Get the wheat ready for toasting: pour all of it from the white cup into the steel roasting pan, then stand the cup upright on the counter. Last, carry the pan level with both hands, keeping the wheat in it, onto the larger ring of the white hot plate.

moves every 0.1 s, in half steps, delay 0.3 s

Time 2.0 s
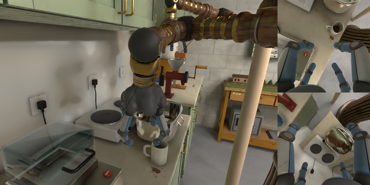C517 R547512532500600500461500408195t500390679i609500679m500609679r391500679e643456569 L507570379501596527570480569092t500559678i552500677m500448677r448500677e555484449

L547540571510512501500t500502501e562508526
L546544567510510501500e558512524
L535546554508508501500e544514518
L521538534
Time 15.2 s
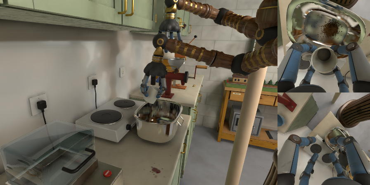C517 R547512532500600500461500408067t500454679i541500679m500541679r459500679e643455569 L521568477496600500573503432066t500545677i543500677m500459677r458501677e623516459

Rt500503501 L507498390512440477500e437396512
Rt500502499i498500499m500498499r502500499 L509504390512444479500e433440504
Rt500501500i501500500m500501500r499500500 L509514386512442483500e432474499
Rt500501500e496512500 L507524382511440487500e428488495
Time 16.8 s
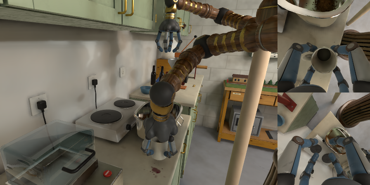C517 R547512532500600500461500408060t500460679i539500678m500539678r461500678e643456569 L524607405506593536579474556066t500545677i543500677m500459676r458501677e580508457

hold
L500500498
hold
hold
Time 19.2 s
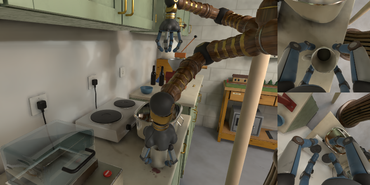C517 R547511531500600500461500408060t500460679i539500678m500539678r461500678e643455569 L524613405505593535579474556086t500553678i553500678m500448678r448500678e580511457

L499432490r499500501
L497416492t500496500i496500500m500503500r502500501
L495408506501502506500t500490500i491500500m500509500r508500500e513444511
L494412520503504512500t500488500i488500500m500512500r512500500e532440517
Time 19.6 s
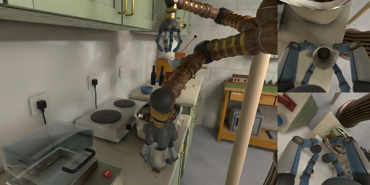C517 R547511531500600500461500408060t500460679i539500678m500539678r461500678e643455569 L524606405505593535579475556089t500554679i554500679m500446679r446500678e580507457

L493426535502508520500t500490500i489500500m500512500r512500500
L491446549503510528500t500496499i493500498m500506498r506500498
L492464560503510532500t500498500i498500500m500502500r502500500
L490474563503510532500t500498499i497500499m500503499r503500499
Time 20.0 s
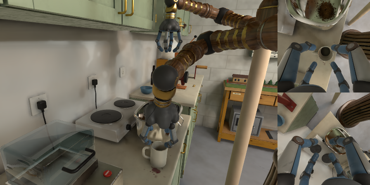C517 R547511531500600500461500408060t500460679i539500678m500539678r461500678e643455569 L522586407499593536582480554070t500544679i545500679m500455679r454500679e588495461

L490484565505510533500t500493498i490500497m500510497r510500497
L490496563505508531500t500499500i499500500m500501500r501500500
L491508551502506522500t500498499i497500499m500503499r503500499
L494512538503504514500t500503501i505500502m500496502r496500502e546508499
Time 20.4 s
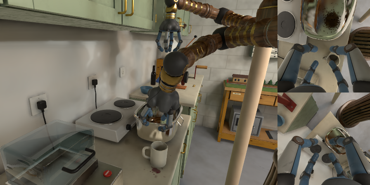C517 R548511531500600500461500408060t500460679i539500678m500539678r461500678e643455569 L519578422480590539589499546061t500540678i540500678m500460678r459500678e609493463

L498508518t500502501
hold
hold
L502500496
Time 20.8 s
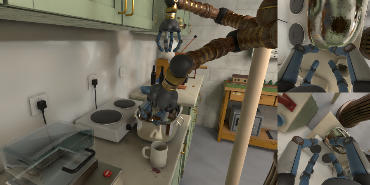C517 R547511531500600500461500408060t500460679i539500678m500539678r461500678e643455569 L517580433469586542590511543057t500538678i538500678m500463678r462500678e620495463

hold
hold
R500500498
R496508500502500502500
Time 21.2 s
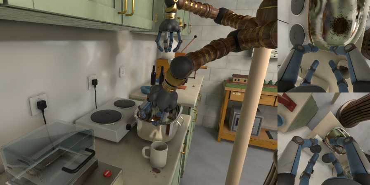C517 R547511531500600500461500408060t500460679i539500678m500539678r461500678e643455569 L517580433469585542590511543060t500540679i540500679m500461678r461500678e620496463

R491520505506500505500e498502500
R487534511509500507500e504500500
R482546516511498511500e506500501
R480558520515496513500e508504503
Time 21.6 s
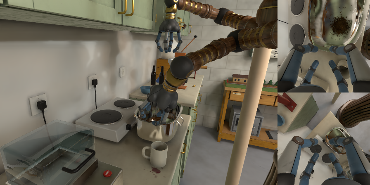C517 R546513532499600501461500408060t500460679i539500678m500539678r461500678e643456569 L517580433469585542590511543060t500540679i540500679m500461678r461500678e620496463

R478566522517494516500e508504503
R478574524516490518500e510506503
R480580522518486520500e514504503
R484584519518482520500e516504504
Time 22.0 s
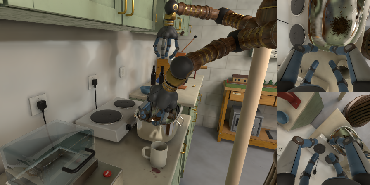C517 R542525537491599510462506408060t500460679i539500678m500539678r461500678e644455569 L517580433469585542590511543060t500540679i540500679m500461678r461500678e620496463

R491582511516478520500e518506504
R498582500512474521500e520504502
R507580487510470519500e520502502
R516576475506468517500e518502502
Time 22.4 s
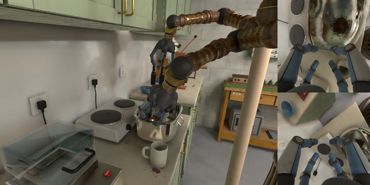C517 R537544543477595521472514405060t500460679i539500678m500539678r460500678e647456569 L517580433469585542590511543060t500540679i540500679m500461678r461500678e620496463

R524572464502466516500e520504502
R531566453501464514500e522506504
R539558446497466510500e520504502
R544552442495468508500e518502502
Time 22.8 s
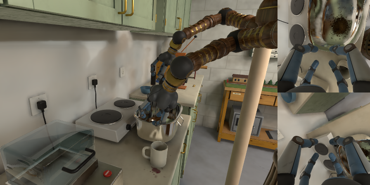C517 R537561540460590520493518402060t500460679i539500678m500539678r460500678e650455570 L517580433469585542590511543060t500540679i540500679m500461678r461500678e620496463

R544544442493470507500e516500502
R541534446491474505500e510498499
R539526454492480501500e512498501
R532518463494486501500e504496498
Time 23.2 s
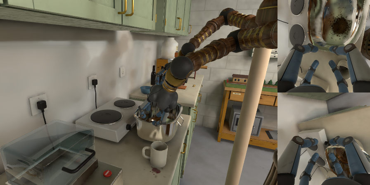C517 R545574528450586507517517403060t500460679i539500678m500539678r460500678e654456570 L517580433469585542590511543060t500540679i540500679m500461678r461500678e620496463

R521510474496490502500e500494498
R510502485498494500500e498496498
R505500492
hold
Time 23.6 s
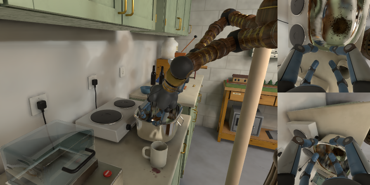C517 R553580519448585495530513405060t500460679i539500678m500539678r460500678e656456570 L517580433469585542590511543060t500540679i540500679m500461678r461500678e620496463

hold
hold
R497512494 L502514504500500502500
R493528489 L501530510
R487544485 L500544516
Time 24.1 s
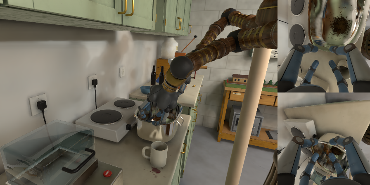C517 R553580518448585494531512406060t500460679i539500678m500539678r460500678e656456570 L517580433469585542590511543060t500540679i540500679m500461678r461500678e620496463

R483554484t500503500i498500501m500498501r502500501 L502554520t500498500i498500500m500502500r502500500
R486552483t500509500i493500501m500493501r507500501 L502554520t500492500i492500500m500507500r507500500
R490544483t500503500i499500500m500499500r501500500 L502546516500500502500t500497500i498500500m500501500r501500500
R493532487t500508497i489500496m500489496r511500496 L503534510t500494498i490500497m500509497r510500497
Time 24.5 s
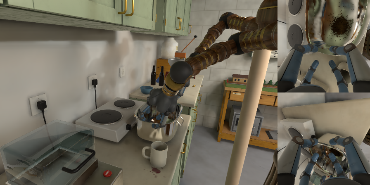C517 R551588516448585494531512406060t500460679i540500678m500539678r460500678e652468573 L517588436469585542590512543060t500540679i540500679m500461678r461500678e622501462

R497520492t500503500i497500500m500497500r503500500 L504522504t500498500i498500500m500501500r501500500
R499510494t500504500i496500500m500496500r504500500 L502508500t500496501i497500501m500503501r503500501
Rt500502502i499500502m500499502r501500502 Li499500502m500501502r501500502
R500498496t500504499i494500498m500494498r506500498 Lt500496501i496500501m500503501r503500501
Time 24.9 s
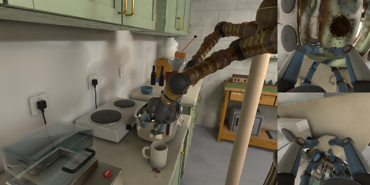C517 R548597514448585494531512406045t500468678i533500677m500533677r467500677e649479574 L517598440468585542589513543047t500534678i533500677m500467677r467500677e625506461

Rt500511495i483500493m500483493r517500493 Lt500496498i495500498m500504498r505500498
Rt500504500i496500500m500496500r504500500 Lt500489495i484500493m500516493r516500493
Rt500502501i500500502m500500502r500500502 Lt500495500i495500500m500505500r505500500
Rt500499503i503500504m500503504r497500504 Lt500499502m500501502
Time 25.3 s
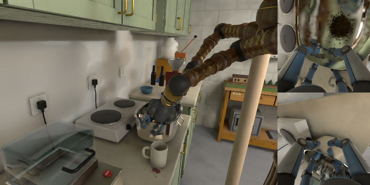C517 R548598513448585494531512406037t500472678i529500678m500529678r471500678e649479574 L517598440468585542589513543041t500530679i530500679m500469679r469500679e625506461

Rt500503501i498500502m500498502r502500502 Lt500500503i502500504m500498504r498500504
Rt500504500 Lt500496501i497500501m500502501r502500501
Rt500505500i495500500m500495500r505500500 Lt500495500i495500500m500505500r505500500
Rt500505500i494500500m500494500r506500500 Lt500494500i494500500m500505500r506500500
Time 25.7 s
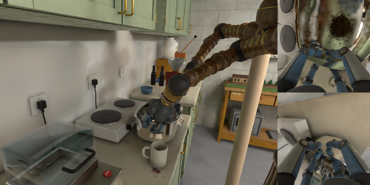C517 R548598513448585494531512406029t500476679i525500679m500525679r475500679e649479574 L517598440468585542589513543030t500524679i524500678m500475678r475500678e625506461

Rt500505500i494500499m500494499r506500499 Lt500494500i494500500m500505500r505500500
Rt500505500i494500500m500494500r506500500 Lt500494500i494500500m500505500r505500500
Rt500505500i494500500m500494500r506500500 L500500496i498499500m500506500r506500500
Rt500501500i499500500m500495500r501500500 L500500496t500500499i500499499m500506500r506500500e498494502
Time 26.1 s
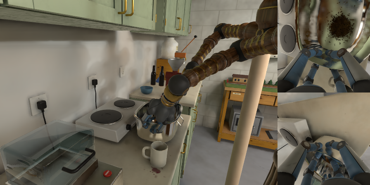C517 R548598513448585494531512406018t500482679i519500679m500519679r481500679e649479574 L517598440468585542589513543020t500518679i520500679m500479679r480500679e625506461

Rt500499499 Lm500506500r503500500e496492502
Rt500510494i485500491m500486491r515499491 Lm500506499r500500499
Rt500519489i472501483m501475483r528499483 Lt500497498i496499498m500504498r505500497
Rt500525485i464501475m501468476r534499476 Lt500488494i483499491m500515491r518500490
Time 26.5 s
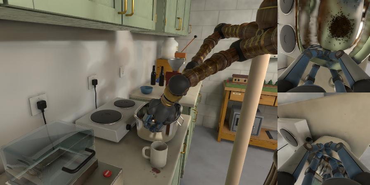C517 R548598513448585494531512406010t500485680i516500680m500514680r484501680e649479574 L517598440468585542589513543011t500516680i518501680m500485680r484500680e624506461

Rt500520487i470503480m501472480r529498480 Lt500479488i471499482m500526481r529500481
Rt500515491i478504486m502478485r522496486 Lt500476485i467498477m500533475r534501476
Lt500482489i479496487m500526482r526503483
Lt500483490i482495488m500525483r525504484
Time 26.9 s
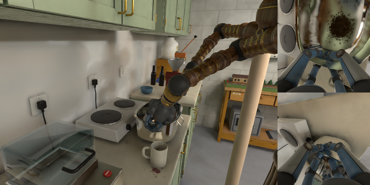C517 R548598513448585494531512406003t500489678i512498678m499512678r488502678e649479574 L517598440468585541589513543007t500515678i514502678m500488679r487499678e624506461

Ri478505486r522495486 Lt500481488i479495486m500528480r528504481
Lt500484490i483494489m500523484r523505485
hold
Lm500524484
Li484493490r523506485
Ri478507486r522494486
L502496496
hold
Rr522493486 Li484492490m500524483r523507485
hold
Ri478508486m503477485r522492486
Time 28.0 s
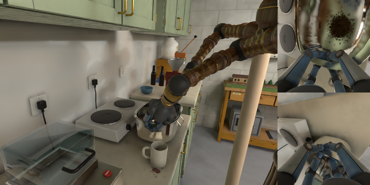C517 R548598513448585494531512406004t500488678i512498678m499512678r488502678e649479574 L517598440468585541589513543006t500513678i512503677m500488678r488498678e625505461

Lt499484490i484491490r523508485e502510498
Le513530493
L500496496e519542490
Ri478510486m503477484r522491486 Lt499484490i485490490m499524483r523510485e519550486
Lt499483489i483489489m499526482r525510484e520552484
Lt499484490i485489490m499524483r523510485e516552481
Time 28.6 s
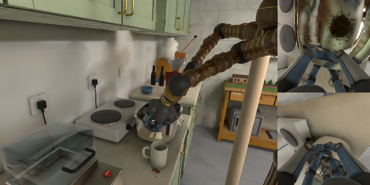C517 R548598513448585494531512406004t500488678i512498678m499512678r488502678e649479574 L517598440468585541589513543006t500513678i512503677m500489678r488498678e627511459

Lt499484489e518548482
Rr522490486 Lt499480487i480489486m500529479r528511480e516546481
R502488498 L502488498t499478485i477489484m500532476r531511477e507528489
R502476498i478511486m504476484r522489486 L502476496t499477485i476488483m500533475r532511476e500502500
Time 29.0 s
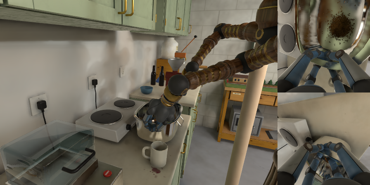C517 R548598513448585494531512406004t500488678i512498678m499512678r488502678e649479574 L517598440468585541589513543006t500513678i512503677m500489678r488498678e632523455

R502460496t500517489i475511482m504473481r525489483 L500458496t499477484m503530477
R502442496t500519487i472511479m504470478r528489480 L502440496t499477484
R500424496t500521486i469511477m504468475r531489477 L501424494t499477484r532512476
R498412498i469512477 L498412496t499477484i476487483e487480509
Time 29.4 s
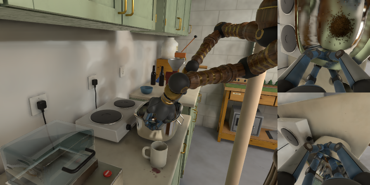C517 R548594513448585494531512406004t500488678i512498678m499512678r488502678e649475573 L517594440468585541589513543003t500513678i511503677m498491677r488498678e634525454

R492406497e512418481 L492406495t498477484r532513475e481494506
R484404496r530488477e527450489 L484406496t498477484e469490511
R470410499e524480496 L470412497t498477484m503530477e448472519
R452420499e508506501 L452420499t498477484i476486483m504530477r532514475e430460521
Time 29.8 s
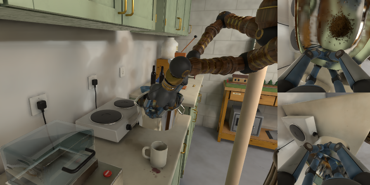C517 R547576513448585494531512406003t500489677i512498678m499512678r488502678e651457570 L516576440468585541589513543003t500513678i511503677m498491677r488498678e633521456

R432444499e474512501 L430442499t498477484e412466519
R414468500i469513477m504468475r530487477 L414466498t498477484r532515475e402478513
R406486497 L408488495t498477484e403488505
R408498497 L408500495t498477484m505529478e410492499
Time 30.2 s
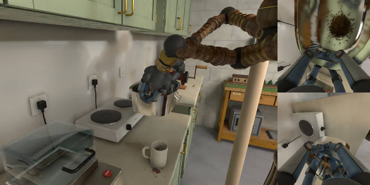C517 R537560514449586494531512406003t500489677i512498678m499512678r488502678e650454569 L506560440468586540589513543003t500513678i511503677m498491677r488498678e619514460

R412506497 L412506497t498477484r533516475e412496493
R414510498i469515476r530486477 L414510498t498477484i477485484e417500490
R416514498 L414512498t498477484e417500486
R414516500 L412516499t498477484r533517475e417502482
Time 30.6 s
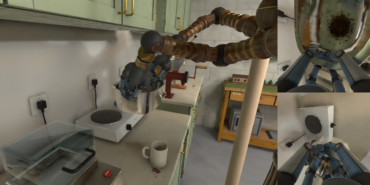C517 R515560514449586494531512406003t500489677i512498678m499512678r488502678e633456567 L484560441469586540590513543003t500513678i511503677m498491677r488498678e598513460

R412518499 L412518497t498477484i477484483r533517474e418504478
R412520497 L414520498t497477484m506529478e422502476
R422518498 L420518498t497476483e428508473
R432516497i469516476m505467475r530485477 L430516497t497476483e435520469
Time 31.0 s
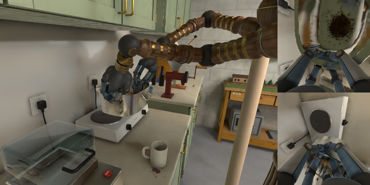C517 R495565514449586494532512406003t500489677i512498678m499512678r488502678e616463563 L464565441469586540590513542003t500513678i512503677m498491677r488498678e580514456

R444514499 L444514497t497476483
R454514500 L454514498t497476483i477483483
R466514501 L466512499t497476483m507529478
R476516500 L476516498t497476483
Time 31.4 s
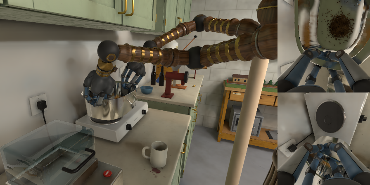C517 R478570514449586494532512406003t500489677i512498678m499512678r488502678e603470559 L447570441469586540590513543003t500513678i512503677m498491677r488498678e567517450

R488514499i469517476r530484477 L486514499t497476483
R496510498 L496510498t497476483
R502502496 L502504496t497476483i477482483
Lt497476483
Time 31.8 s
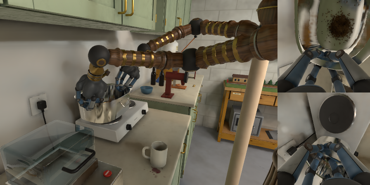C517 R471574515449586494531512406003t500489677i512498678m499512678r488502678e598475556 L440574442468586540589513543003t500513678i512503677m498491677r488498678e562518447

Ri469518476m506467474r530483477 L504494496504500498500t497476483m508529478
Lt497476483
R502496498498500502500 Lt496476483
R502500498e494508497 L502498496t496476483
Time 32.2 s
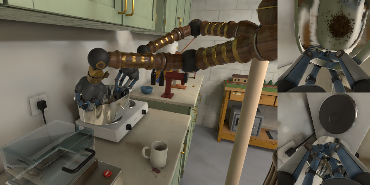C517 R471575515448585494531512406003t500489677i512498678m499512678r488502678e598475556 L440575442468585541589513543003t500513678i512502677m498491677r488498678e562519447

R502502496 L502502496t496476483
R504502496 L502504496t496476483
R504502496 L504504496t496476483m509529478
R502502496 L504502496t496476483
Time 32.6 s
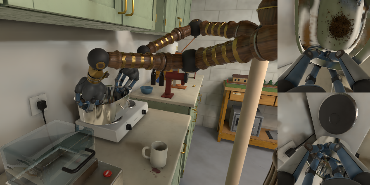C517 R471576515448585494531512406003t500489677i512498678m499512678r488502678e597476556 L440576442468585541589513543003t500513678i512502677m498491677r488498678e562519447

R502504496 L504504496t496476483
R502508496 L502508496t496476483
R502496496 L500496496t496476483
Lt496476483
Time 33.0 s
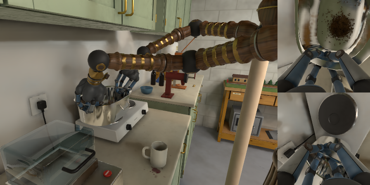C517 R471577515448585494531512406003t500489677i512498678m499512678r488502678e597476556 L440577442468585541589513543003t500513678i512502677m498491677r489498678e562520447

Lt496476483
L502496496t496476483m510528479
Lt496476483
Lt496476483
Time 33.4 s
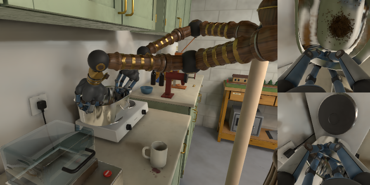C517 R471577515448585494531512406003t500489677i512498678m499512678r488502678e597476556 L440577442468585541589513543003t500513678i512502677m498491677r489498678e562520447

R502498498500500500500t499515491i475508483m504475483r524492484 L502498498502500500500t497482489i483487489m506521486r526508482
Rt500504498i493504497m502492496r507496497 Lt499495497i495496497m502506496r507504496
Rt500499500i501500500m500501500r499500500 Lt500501500i501500500m500499500r499500500
Rt500499500i502500500m500501500r499500500 L502500496t500502500i501500500r498500500
R500500496t500498499i502500499m500501499r498499499 Lt500502500i502499500m501499500r498500500
Rt500498499i502500499m501501499r498499499 Lt500502500i502499500m501498500r498501500
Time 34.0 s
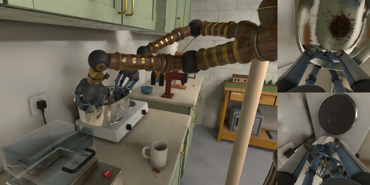C517 R471577515448585494531512406006t500487678i513498678m499513679r487502679e597476556 L440577442468585541589513543006t500514678i512503677m497489678r488498679e562520447

Rt500493500i506501500m501507499r494498499 Lt500506500i507498500m501492500r493501500
Rt500486501i514502501m501515500r487498500 Lt500514500i516497501m502483500r487501500
Rt500483501i517502501m501520500r481498500 Lt500518500i523497501m502479500r482501500
Rt500487501i514501501m501515501r485499501 Lt500512500i515498501m501484501
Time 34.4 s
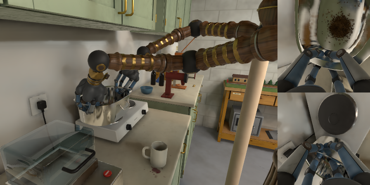C517 R471577515448585494531512406012t500484677i516498678m499515678r484502678e597477556 L440577442468585541589513543013t500518679i515503677m498486678r484498679e562520447

Rm501508501r492499501 Li507500501m500492501r491501500
Rm500502501
R502496498t500496500i504500500m500503500r497500500 L500496496t500504501i503500501m500496501r495501501
R504488500t500491500i509500500m500508500r492500500 L501490494t500509500i509500500m500490500r490501500
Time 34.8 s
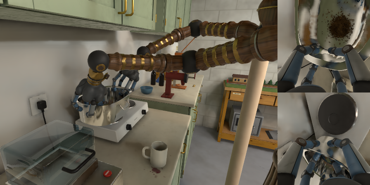C517 R471577515448585494531512406047t500467679i532500679m500533678r467500678e597477556 L440577442468585542589513543048t500534678i534500678m500467678r468499678e562520447

R508480501t500486500i514500500m500513500r487500500 L501480490t500514500i514500500m500485500r485500500
R512468503t500484500i517500500m500517500r483500500 L504468484t500517500i518500500m500482500r482500500
R515458508t500487500i514500500m500515500r485500500 L504458478
R525450512e525470510 L505450468
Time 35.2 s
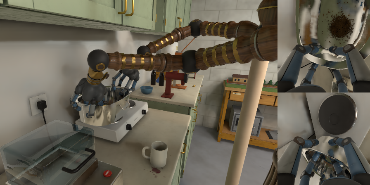C517 R472575515448585494531512406062t500458679i540500679m500540679r460500678e598475557 L440575441468585542589513543065t500542679i541500678m500459678r459500678e561519447

R537450516e533466513 L512450459
R557462514e548472521 L530464445
R575480511e560480526 L544480436
R584490506e560484524 L555492435e506504501
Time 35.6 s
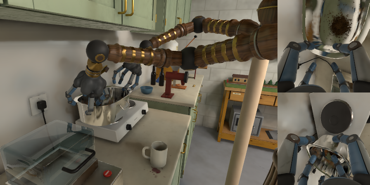C517 R477565519448585494531512406089t500446679i554500679m500555679r445500678e605468559 L441565435468585542589513543090t500555679i554500679m500446679r446500679e560516447

R585498498e558488522 L558498437e508508501
R581502494e555490517 L558502441e508514499
R573504491e549494515 L555506447e508516499
R557502492e537496512 L544504458e504512498
